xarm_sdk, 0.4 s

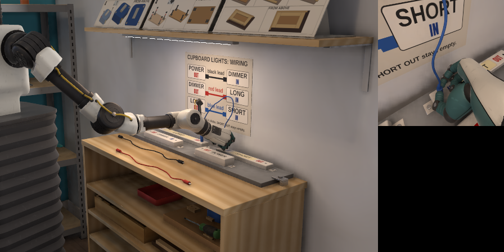R 614 -551 50, 62 24 -75, 40 -91 4, 2, tips 18 33 107, 19 56 109, 7 45 63, -10 44 56, -22 42 51. Base. Camera -927 -1509 568, 78 57 -24, 59 -81 0
arm.set_servo_cartesian([613.7, -551.5, 50.2, 177.2, -41.5, 25.6])
arm.set_gripper_position(20)
arm.move_thumb(18.4, 33.3, 106.6)
arm.move_index(19.3, 56.2, 108.8)
arm.move_middle(6.8, 45.0, 62.6)
arm.move_ring(-10.1, 43.5, 56.2)
arm.move_little(-21.6, 42.4, 50.8)
base.move(0.0, 0.0, 0.0)

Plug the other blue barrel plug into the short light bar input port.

arm.set_servo_cartesian([612.5, -550.9, 41.2, 177.6, -41.1, 25.3])
arm.set_gripper_position(0)
arm.move_thumb(18.7, 46.3, 98.6)
arm.move_index(21.7, 39.3, 97.8)
arm.move_middle(6.8, 45.2, 63.2)
arm.move_ring(-10.4, 43.0, 56.3)
arm.move_little(-21.2, 42.4, 50.7)
base.move(0.0, -0.1, 0.0)
